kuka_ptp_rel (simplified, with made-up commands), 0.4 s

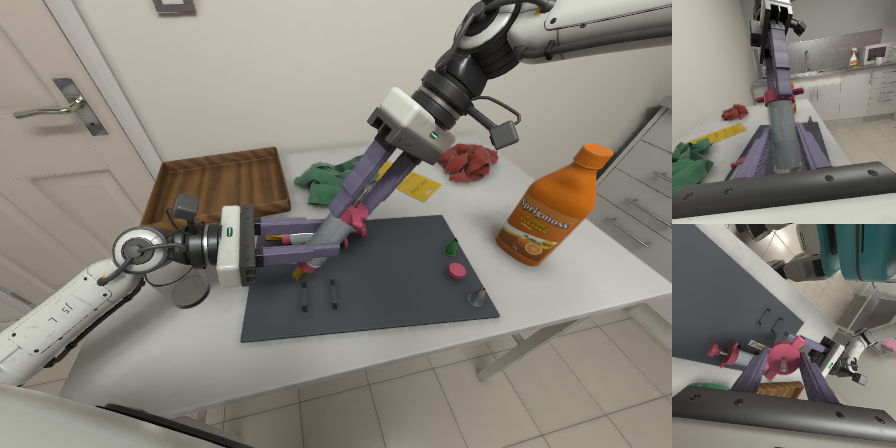R joints 127 8 -130 77 -8 64 166, 441 67 1099, -27 50 -82, -66 52 54, 55. L joints -5 49 -5 130 -83 40 -44, 422 102 1044, 47 -87 -18, -88 -48 1, 45. Torso joints 391. Base. Head 14 45. Camera 149 20 1362, 68 17 -71, 24 -97 0

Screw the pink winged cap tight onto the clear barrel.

R: PTP_REL {A1 -0.01, A2 0.03, A3 0.07, A4 0.08, A5 -0.01, A6 -0.12, A7 0.27}
R: GRIP(94.7)
L: PTP_REL {A1 -0.05, A2 0.00, A3 0.05, A4 0.01, A5 0.04, A6 0.01, A7 -0.04}
L: GRIP(34.7)
